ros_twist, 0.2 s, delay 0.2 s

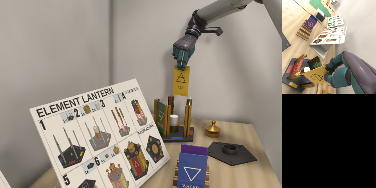R 493 -292 1077, 18 -1 -98, 30 95 5, 0, tips 16 40 124, 23 54 125, 7 53 125, -10 42 56, -22 42 51. Base. Camera 432 821 1255, 20 -94 -26, -98 -21 3

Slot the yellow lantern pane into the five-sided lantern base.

twist: {linear: {x: -0.006, y: -0.005, z: -0.017}, angular: {x: -0.04, y: -0.01, z: 0.19}}
gripper: {position: 0.000}
thumb: {thumb_x: 0.000, thumb_y: 0.000, thumb_z: 0.000}
index: {index_x: 0.000, index_y: 0.000, index_z: 0.000}
middle: {middle_x: 0.000, middle_y: 0.000, middle_z: 0.000}
ring: {ring_x: 0.000, ring_y: 0.000, ring_z: 0.000}
little: {little_x: 0.000, little_y: 0.000, little_z: 0.000}
cmd_vel: {linear: {x: 0.000, y: 0.000}, angular: {z: 0.00}}
